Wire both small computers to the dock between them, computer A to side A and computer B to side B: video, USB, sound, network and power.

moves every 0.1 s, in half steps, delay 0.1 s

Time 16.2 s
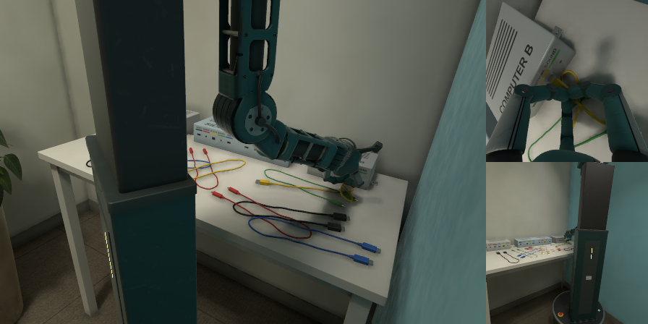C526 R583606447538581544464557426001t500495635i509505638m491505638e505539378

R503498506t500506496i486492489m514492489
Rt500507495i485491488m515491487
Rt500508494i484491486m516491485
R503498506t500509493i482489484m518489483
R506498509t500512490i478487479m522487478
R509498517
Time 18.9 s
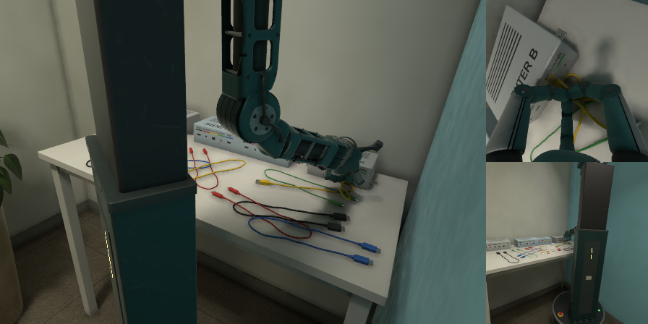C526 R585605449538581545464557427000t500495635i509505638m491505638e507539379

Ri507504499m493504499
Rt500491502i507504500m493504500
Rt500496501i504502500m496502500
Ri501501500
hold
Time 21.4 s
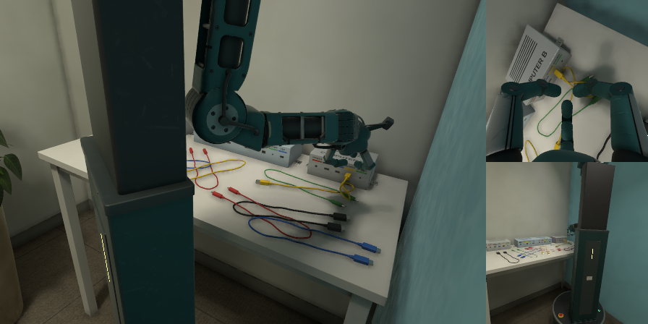C526 R579586437536581546466557425021t500481636i516509636m484509636e491537373

B449499537
B442499546
R496498499500498500500 B436498554
B433498559
B432498560
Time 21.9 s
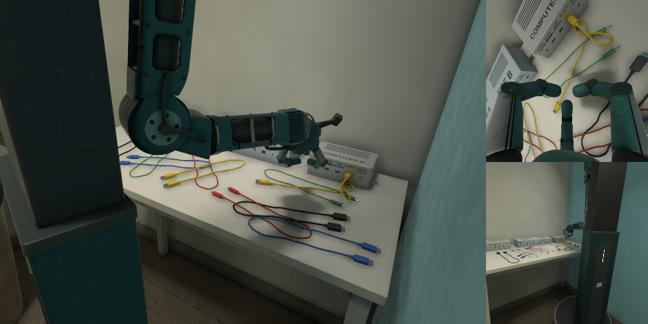C526 R544586435528581551479557421021t500481636i516509636m484509636e469537357

B434498560
B438498559
B444498554
B452499545
B463500535
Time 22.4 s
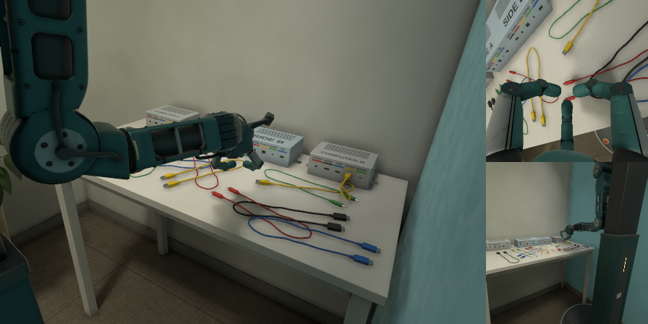C526 R502585425517581556497557418021t500481636i516509636m484509636e445537333

R507502503 B474500526
B487500516
B500501509
B513501512
R505504505 B525501524
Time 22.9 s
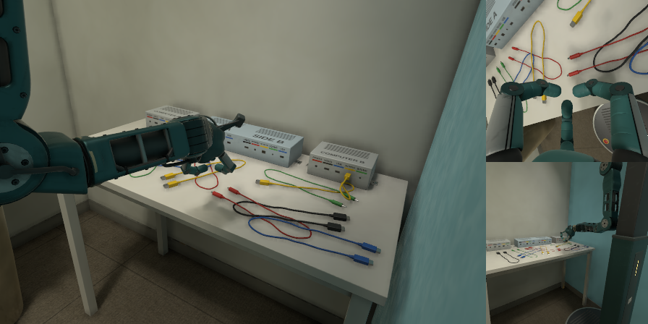C526 R488585419513581557503557418021t500481636i516509636m484509636e438537324

R503504506 B536502536
B547503545
B556503552
R499502504 B562504555
B566504559
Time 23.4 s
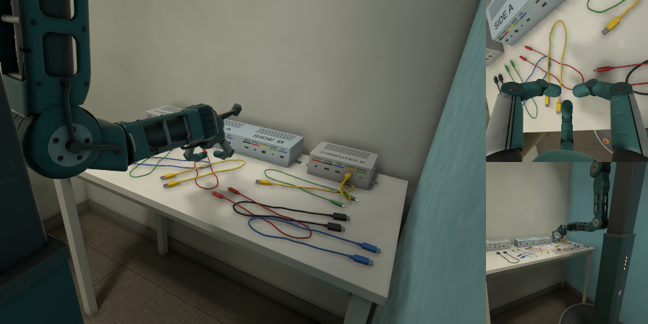C526 R484585442505581558514557419021t500481636i516509636m484509636e447537341

B568504561
B568504560
B566504559
B561504554
B553503546
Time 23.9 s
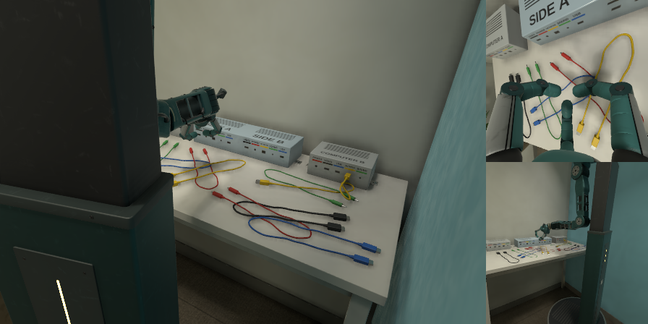C526 R470586481492581558531557424021t500481636i516509636m484509636e456537374

B543502537
B533502527
B521501518
R503496493 B509501507
R503498495
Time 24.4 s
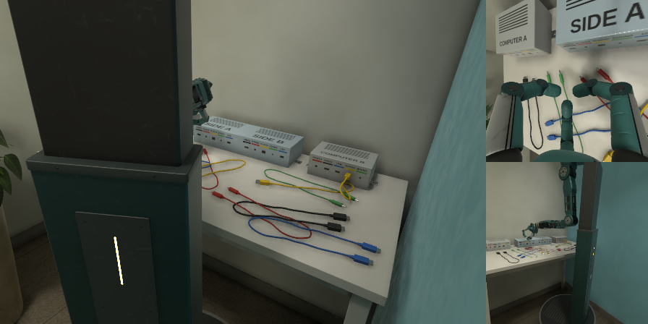C526 R458586503485582556540557428021t500481636i516509636m484509636e458537394

hold
hold
hold
hold
hold
